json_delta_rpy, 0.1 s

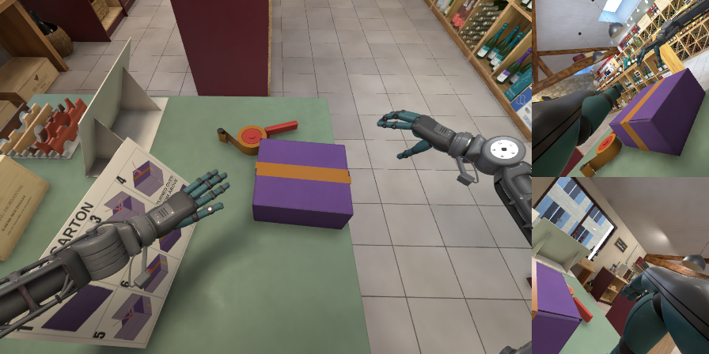R 474 -538 198, 57 25 -78, 71 32 63, 96, tips 15 -12 123, 21 106 124, 4 106 126, -13 107 122. L 499 8 164, 20 -47 -86, -28 81 -51, 28, tips 56 -104 75, 26 -141 100, 4 -153 102, -18 -145 97. Base. Head -25 58. Camera 222 -29 708, 48 -22 -85, -42 -91 0

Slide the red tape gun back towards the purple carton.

{"done": true}
